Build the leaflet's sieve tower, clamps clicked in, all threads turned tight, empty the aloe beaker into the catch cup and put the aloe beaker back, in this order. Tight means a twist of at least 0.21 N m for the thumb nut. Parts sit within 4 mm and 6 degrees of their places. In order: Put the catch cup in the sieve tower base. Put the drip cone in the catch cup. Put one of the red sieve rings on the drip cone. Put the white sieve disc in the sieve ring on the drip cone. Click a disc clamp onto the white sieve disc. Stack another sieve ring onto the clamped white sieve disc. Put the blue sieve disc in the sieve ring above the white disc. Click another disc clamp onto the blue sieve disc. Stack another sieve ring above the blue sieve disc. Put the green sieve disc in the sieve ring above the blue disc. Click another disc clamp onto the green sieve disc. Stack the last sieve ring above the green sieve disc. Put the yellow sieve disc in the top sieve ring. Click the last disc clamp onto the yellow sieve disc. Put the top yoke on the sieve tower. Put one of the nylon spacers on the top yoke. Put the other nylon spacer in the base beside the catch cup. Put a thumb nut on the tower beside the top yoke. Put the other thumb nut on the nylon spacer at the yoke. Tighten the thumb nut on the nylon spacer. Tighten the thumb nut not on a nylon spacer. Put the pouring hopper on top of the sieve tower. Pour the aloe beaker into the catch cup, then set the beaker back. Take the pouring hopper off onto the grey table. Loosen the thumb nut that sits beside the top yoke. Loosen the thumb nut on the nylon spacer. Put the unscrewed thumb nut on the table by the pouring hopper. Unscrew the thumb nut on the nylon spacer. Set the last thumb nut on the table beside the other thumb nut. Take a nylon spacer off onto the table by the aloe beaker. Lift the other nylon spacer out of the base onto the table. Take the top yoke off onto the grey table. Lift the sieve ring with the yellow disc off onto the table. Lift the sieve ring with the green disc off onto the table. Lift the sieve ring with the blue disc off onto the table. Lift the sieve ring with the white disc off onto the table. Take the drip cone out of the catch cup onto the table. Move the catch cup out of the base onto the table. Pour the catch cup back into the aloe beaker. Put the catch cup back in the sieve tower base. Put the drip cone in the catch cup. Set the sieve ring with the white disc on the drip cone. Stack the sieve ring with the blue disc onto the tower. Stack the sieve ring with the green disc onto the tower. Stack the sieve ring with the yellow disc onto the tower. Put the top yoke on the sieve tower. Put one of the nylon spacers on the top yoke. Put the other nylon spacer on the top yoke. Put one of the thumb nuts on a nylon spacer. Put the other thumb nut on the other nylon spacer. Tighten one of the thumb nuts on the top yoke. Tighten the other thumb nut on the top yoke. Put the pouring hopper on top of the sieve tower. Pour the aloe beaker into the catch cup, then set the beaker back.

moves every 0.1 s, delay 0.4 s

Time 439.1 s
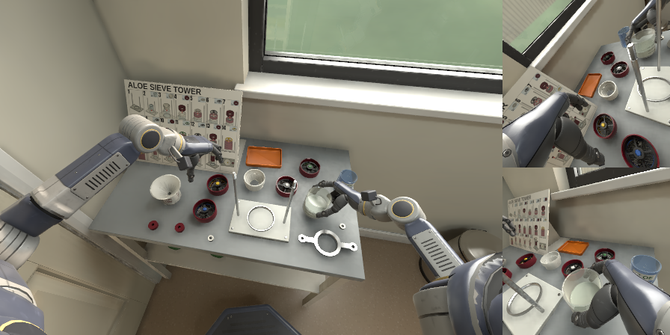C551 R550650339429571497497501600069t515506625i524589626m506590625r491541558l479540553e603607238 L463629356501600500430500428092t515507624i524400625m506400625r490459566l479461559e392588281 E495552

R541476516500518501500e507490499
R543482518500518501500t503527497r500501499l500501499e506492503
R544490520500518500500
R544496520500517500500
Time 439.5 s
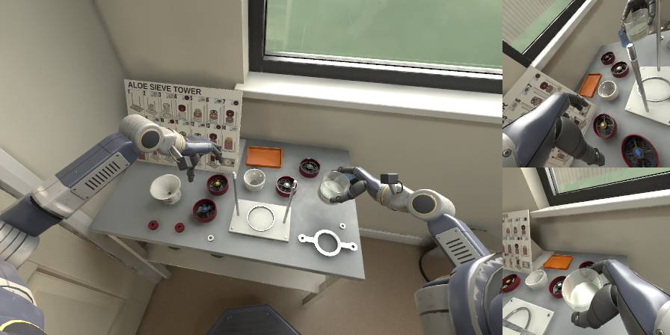C551 R562635345431571513519500598069t515506625i524589626m506590625r490542556l478541552e608601235 L463629356501600500430500428092t515507624i524400625m506400625r490459566l479461559e392588281 E495552

R542503519500517500500
R538507518500516500500e499504511
R528507513500512499500e500503509
R517504507500507499500
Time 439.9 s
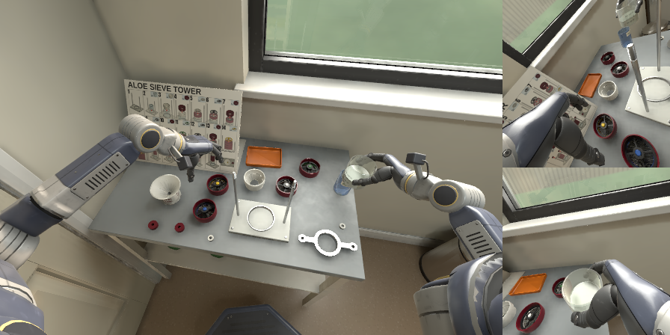C551 R581629354436571531545501589069t516506625i524589626m506590625r490542556l478542551e610597236 L463629356501600500430500428092t515507624i524400625m506400625r490459566l479461559e392588281 E495552

R507501503501503500500
hold
R499499499500501500500
R499499498
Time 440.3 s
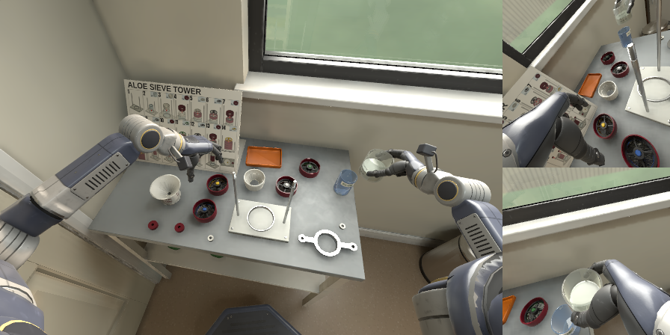C551 R596632362444571543562501579069t516506625i524589626m506590625r490543556l478542551e610598239 L463629356501600500430500428092t515507624i524400625m506400625r490459566l479461559e392588281 E495552

hold
hold
hold
R501500497500500496500
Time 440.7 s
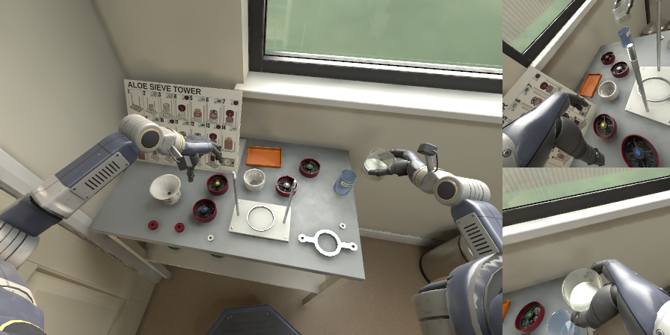C551 R597632363445571545564501577069t516506625i524589626m506590625r490543556l478542551e610599240 L463629356501600500430500428092t515507624i524400625m506400625r490459566l479461559e392588281 E495552

R501501495499500493500
R499502496499500489500
R496503498500499485500
R494504499500500484500
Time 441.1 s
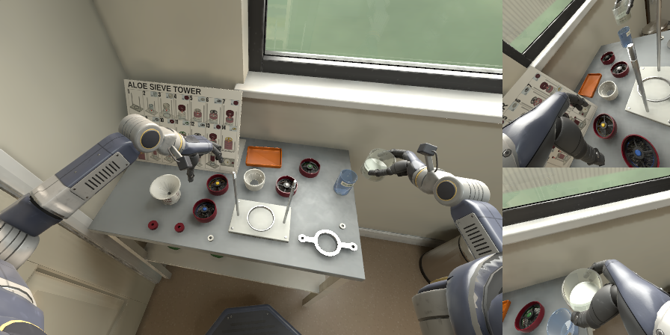C551 R597632362445571544564500577069t516506625i524589626m506590625r490543556l478542551e610599240 L463629356501600500430500428092t515507624i524400625m506400625r490459566l479461559e392588281 E495552

R494504499500500484500
R495503499500500484500
R495504499500500484500e488513503
R494505499501500484500e486513503
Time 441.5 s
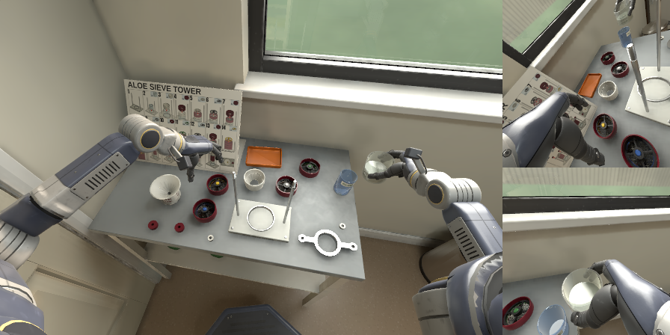C551 R597634361459580544562489578069t516506625i524589626m506590625r490543556l478542551e608601240 L463629356501600500430500428092t515507624i524400625m506400625r490459566l479461559e392588281 E495552

R494505499500500483500t500527497
R495504499500500484500
R495502499500500485500
R497501498500500490500
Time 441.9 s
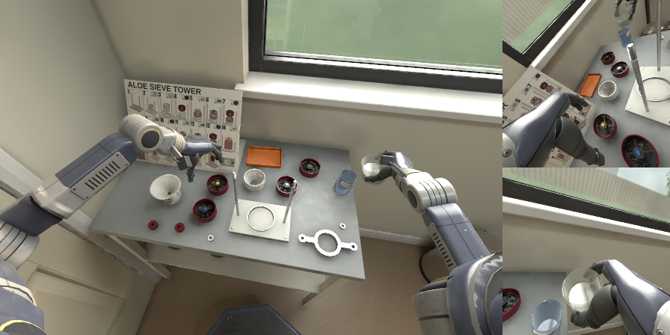C551 R596637362480587544558475577069t516506625i524589626m506590625r490543556l478542551e603608240 L463629356501600500430500428092t515507624i524400625m506400625r490459566l479461559e392588281 E495552

hold
hold
hold
hold
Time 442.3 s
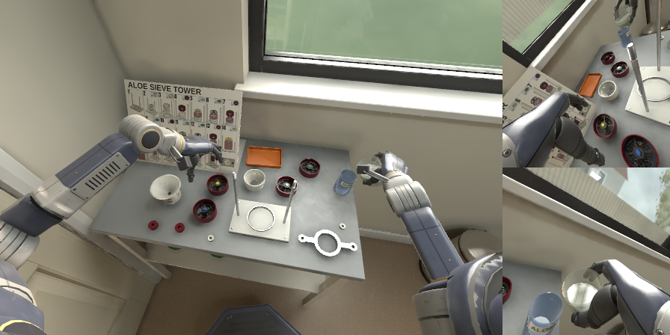C551 R595639362500590544551462577069t515506625i524589626m506590625r490543556l478542551e596614241 L463629356501600500430500428092t515507624i524400625m506400625r490459566l479461559e392588281 E495552

hold
hold
R500498499
hold
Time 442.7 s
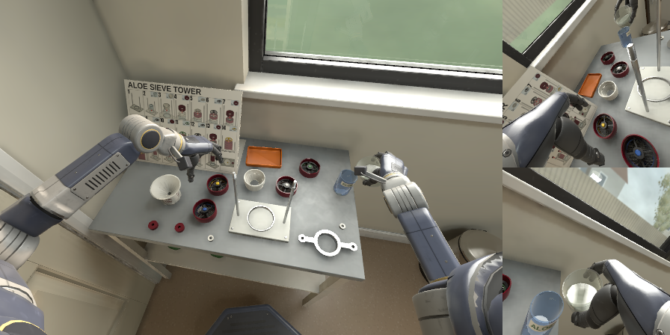C551 R595639361501590544550461577069t515506625i524589626m506590625r490543556l478542551e595615241 L463629356501600500430500428092t515507624i524400625m506400625r490459566l479461559e392588281 E495552

R499499499500500497500
R498499499500500494500
R497498499501500493500
R498498499501500493500
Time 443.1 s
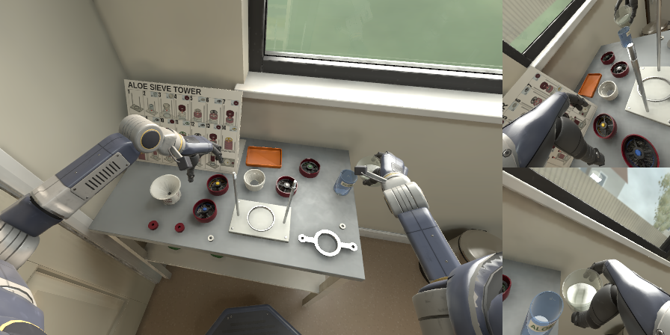C551 R595639361501590544550461577069t515506625i524589626m506590625r490543556l478542551e595614241 L463629356501600500430500428092t515507624i524400625m506400625r490459566l479461559e392588281 E495552

R498498499500500493500
R498498499500500493500
R497498498500500493500
R498498498500500493500
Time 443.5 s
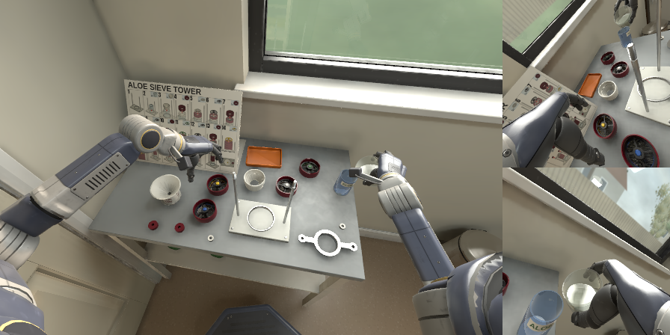C551 R595639362508589545547457577069t515506625i524589626m506590625r490543556l478542551e593616241 L463629356501600500430500428092t515507624i524400625m506400625r490459566l479461559e392588281 E495552

R498498499500500493500
R498498499500500493500e499502502
R498498499500500493500t502527497
R498498499500500493500
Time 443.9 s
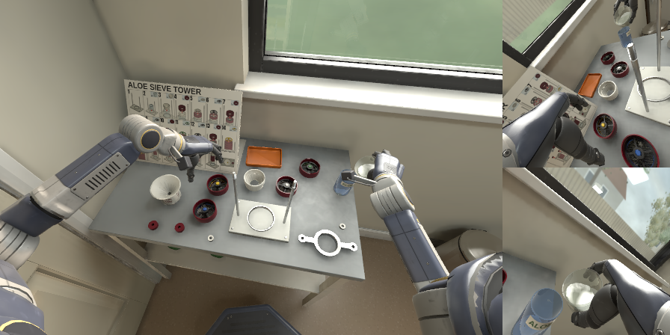C551 R594638361518588545542452577069t515506625i524589626m506590625r490543556l478542551e590618241 L463629356501600500430500428092t515507624i524400625m506400625r490459566l479461559e392588281 E495552

R498498499500500494500
R498498498500500494500
R499498498500500496500
hold
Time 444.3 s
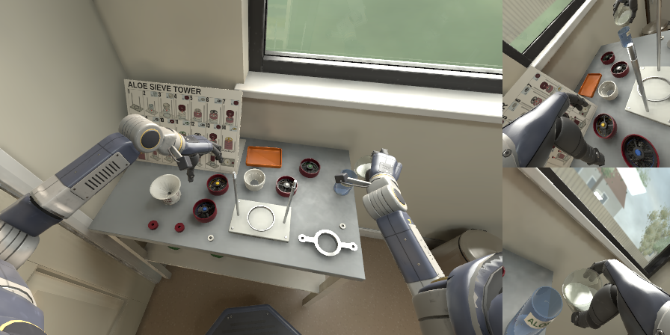C551 R594638362527585545537448577069t515506625i524589626m506590625r490543556l478542551e589619242 L463629356501600500430500428092t515507624i524400625m506400625r490459566l479461559e392588281 E495552

R500499499
hold
hold
hold
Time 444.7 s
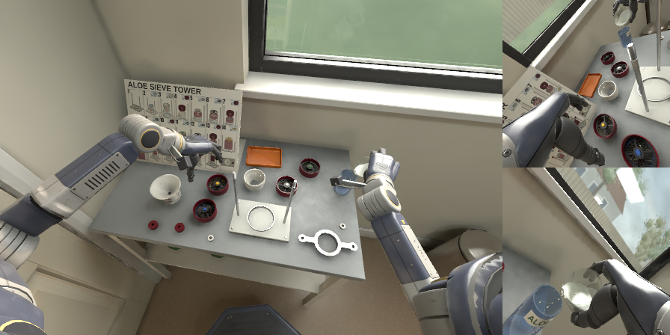C551 R594637361533583545533446577069t516506625i524589626m506590625r490543556l478542551e588620242 L463629356501600500430500428092t515507624i524400625m506400625r490459566l479461559e392588281 E495552

hold
hold
hold
hold
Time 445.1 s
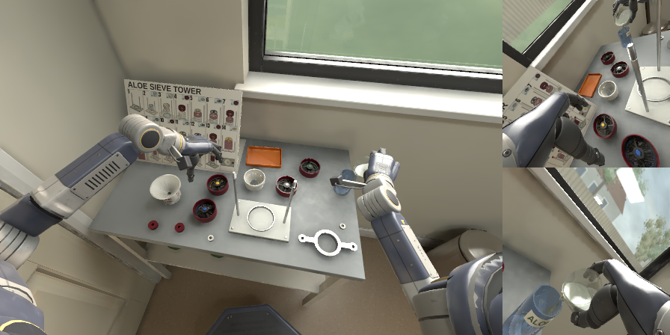C551 R594637361533583545533446577069t516506625i524589626m506590625r490543556l478542551e588620242 L463629356501600500430500428092t515507624i524400625m506400625r490459566l479461559e392588281 E495552

hold
hold
hold
hold
